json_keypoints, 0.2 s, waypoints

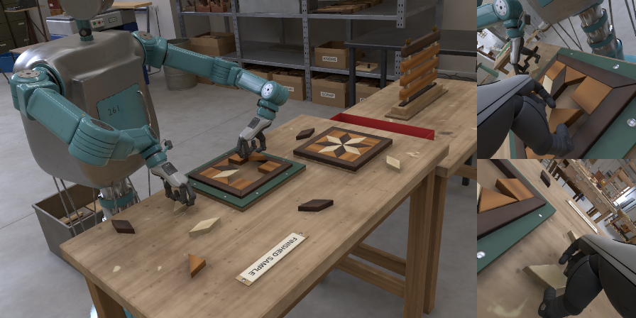R 365 -98 12, 0 -1 -100, 96 -28 0, 30, tips 16 16 107, 16 78 108, 6 44 74. L 473 183 45, -1 0 -100, 48 88 0, 21, tips 17 -22 107, 17 -71 108, 6 -44 63. Base. Camera 1086 -1003 687, -44 78 -43, 89 44 -12
{"right": {"points": [364.7, -97.7, 132.0, 340.7, -91.3, 11.9, 389.0, -105.5, 12.1], "thumb": [15.5, 15.7, 107.0], "index": [15.8, 78.3, 107.9], "middle": [6.4, 43.7, 74.0]}, "left": {"points": [474.1, 182.5, 165.2, 483.1, 200.7, 45.2, 463.6, 164.9, 45.3], "thumb": [16.9, -21.8, 106.7], "index": [16.8, -70.7, 108.0], "middle": [6.3, -44.3, 63.1]}, "base": [0.0, 0.0, 0.000]}

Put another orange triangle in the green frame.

{"right": {"points": [364.7, -97.5, 128.7, 341.0, -91.0, 8.6, 389.1, -105.1, 8.8], "thumb": [15.4, 15.5, 106.9], "index": [15.8, 78.4, 107.9], "middle": [6.4, 43.7, 74.2]}, "left": {"points": [472.8, 181.0, 163.2, 478.6, 192.2, 43.2, 465.4, 170.3, 43.3], "thumb": [17.4, -27.5, 105.3], "index": [17.9, -63.8, 105.6], "middle": [6.3, -44.4, 63.1]}}
